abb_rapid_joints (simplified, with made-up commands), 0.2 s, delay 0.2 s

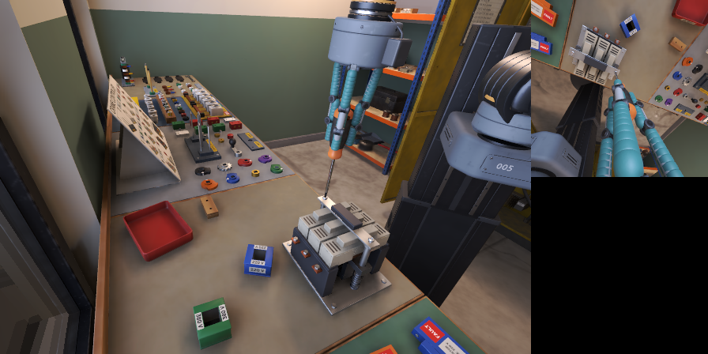R joints 25 54 2 123 -18 62 -124, 251 -328 1142, -1 -4 -100, 49 -87 3, 31. Torso joints 880. Base. Camera 739 -276 1345, -78 -32 -54, -41 91 4
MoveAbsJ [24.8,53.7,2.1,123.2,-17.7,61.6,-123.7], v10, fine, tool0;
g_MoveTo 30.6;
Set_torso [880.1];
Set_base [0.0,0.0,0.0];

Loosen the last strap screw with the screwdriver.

MoveAbsJ [21.0,57.7,3.9,119.0,-20.1,65.6,-90.0], v100, fine, tool0;
g_MoveTo 19.8;
Set_base [0.1,0.1,0.0];
